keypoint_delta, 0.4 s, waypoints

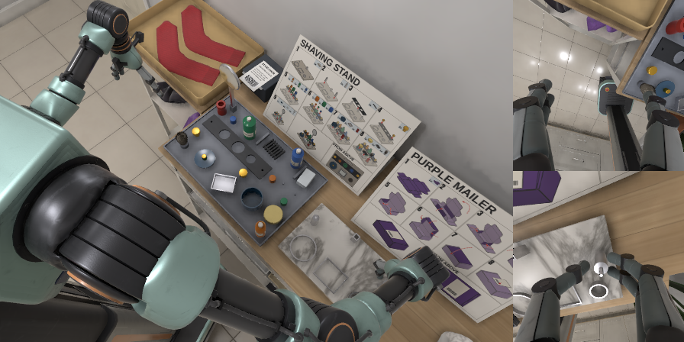R 336 965 115, 0 100 0, 51 0 -86, 24, tips 0 -21 145, 12 20 147, -12 20 147. L -355 843 674, 0 100 0, 88 0 -47, 126, tips 0 75 145, 12 -74 147, -12 -74 147. Base. Camera 1032, 0 91 41, 100 0 0

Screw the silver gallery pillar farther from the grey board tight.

R498500498474501464526501533t500501500i500500500m500500500 L500500500500500500500500500 B500500500
